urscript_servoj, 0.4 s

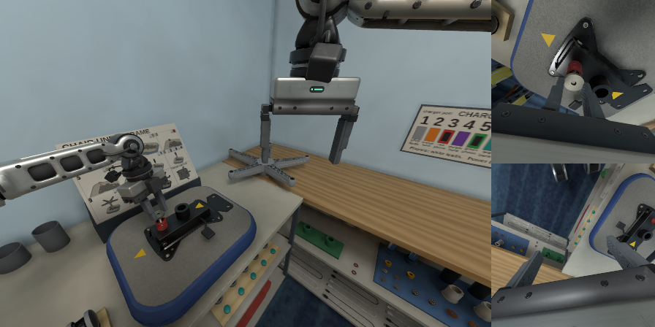R joints 134 25 -102 90 -51 97 -117, 395 -84 432, 0 0 -100, 0 100 0, 110. L joints 90 52 -89 84 -80 88 105, 493 275 198, -6 -17 -98, 96 -28 0, 30. Torso joints 387. Base. Head 2 27. Camera 131 3 549, 89 3 -46, 3 -100 0
servoj([2.3379, 0.4362, -1.7889, 1.5714, -0.8833, 1.7010, -2.0380]) # right
rq_move(0) # right
servoj([1.5672, 0.9103, -1.5560, 1.4627, -1.3958, 1.5376, 1.8394]) # left
rq_move(185) # left
set_torso([0.387])
set_base([0.000, 0.000, 0.0000])
set_head([0.0308, 0.4736])

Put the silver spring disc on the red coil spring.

servoj([1.5477, 0.9110, -1.5612, 1.4645, -1.4065, 1.5153, 1.8363]) # left
rq_move(208) # left
